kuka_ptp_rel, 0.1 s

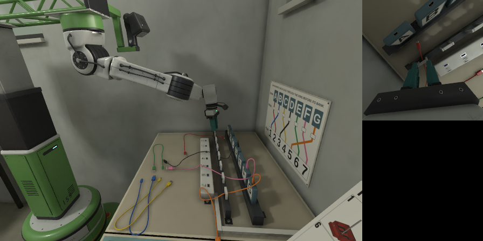R joints 9 72 -104 87 64 -78 -71, 848 270 94, 12 -5 -99, -43 -90 0, 22. Torso joints 505. Base. Camera 751 -680 514, -10 93 -36, 99 9 -6

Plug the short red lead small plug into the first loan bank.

PTP_REL {A1 -0.49, A2 -0.77, A3 2.32, A4 -3.08, A5 1.78, A6 -0.22, A7 3.13}
